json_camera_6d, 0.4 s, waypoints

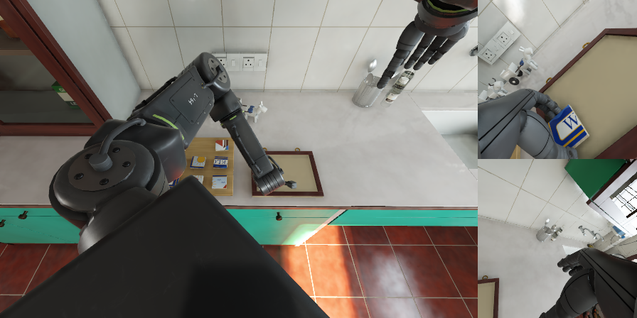R 278 -157 341, 0 57 82, 72 -57 40, 81, tips 13 -10 103, 18 89 104, 3 90 105, -11 90 102, -24 88 86. L 93 75 717, 0 56 83, 0 83 -56, 53, tips 13 -8 105, 20 -73 106, 6 -73 105, -8 -35 51, -18 -34 46. Base. Head 46 55. Camera 658, 0 -57 -82
{"right": {"position": [0.278, -0.157, 0.341], "rotation": [-0.695, -0.589, 0.413, 0.719, -0.569, 0.398], "gripper": 0.081, "thumb": [0.013, -0.010, 0.103], "index": [0.018, 0.089, 0.104], "middle": [0.003, 0.090, 0.105], "ring": [-0.011, 0.090, 0.102], "little": [-0.024, 0.088, 0.086]}, "left": {"position": [0.093, 0.075, 0.717], "rotation": [1.000, -0.002, -0.001, 0.001, 0.825, -0.565], "gripper": 0.053, "thumb": [0.013, -0.008, 0.105], "index": [0.020, -0.073, 0.106], "middle": [0.006, -0.073, 0.105], "ring": [-0.008, -0.035, 0.051], "little": [-0.018, -0.034, 0.046]}, "base": [0.000, 0.000, 0.000], "head": [0.802, 0.960]}

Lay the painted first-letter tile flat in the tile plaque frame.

{"right": {"position": [0.278, -0.157, 0.341], "rotation": [-0.694, -0.590, 0.412, 0.720, -0.570, 0.397], "gripper": 0.081, "thumb": [0.013, -0.010, 0.103], "index": [0.018, 0.089, 0.104], "middle": [0.003, 0.090, 0.105], "ring": [-0.011, 0.090, 0.102], "little": [-0.024, 0.088, 0.086]}, "left": {"position": [0.091, 0.074, 0.714], "rotation": [1.000, 0.012, -0.011, -0.016, 0.772, -0.636], "gripper": 0.058, "thumb": [0.013, -0.004, 0.105], "index": [0.020, -0.075, 0.106], "middle": [0.006, -0.076, 0.105], "ring": [-0.008, -0.035, 0.051], "little": [-0.018, -0.034, 0.046]}, "base": [0.000, 0.000, 0.000], "head": [0.801, 0.960]}
